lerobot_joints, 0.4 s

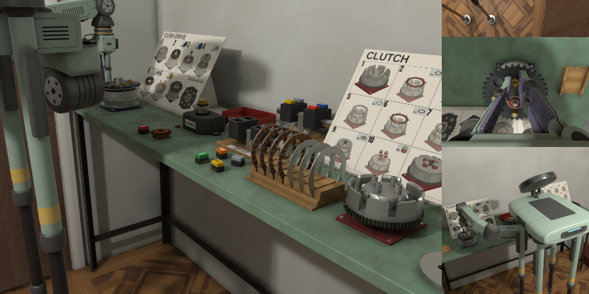R joints -109 110 80 92 70 99 -167, 485 444 117, -1 0 -100, 0 100 0, 13. Torso joints 592. Base. Camera -90 -1032 356, 57 76 -31, 81 -59 1
{"j1.pos": -109.0, "j2.pos": 109.6, "j3.pos": 80.1, "j4.pos": 92.3, "j5.pos": 69.6, "j6.pos": 98.8, "j7.pos": -166.8, "grip.pos": 11, "t1.pos": 592.2, "forward.pos": 0.0, "left.pos": 0.0, "turn_left.pos": 0.0}

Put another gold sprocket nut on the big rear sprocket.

{"j1.pos": -108.9, "j2.pos": 108.7, "j3.pos": 79.9, "j4.pos": 92.7, "j5.pos": 70.5, "j6.pos": 99.1, "j7.pos": -159.9, "grip.pos": 0, "t1.pos": 592.2, "forward.pos": 0.0, "left.pos": 0.0, "turn_left.pos": 0.0}
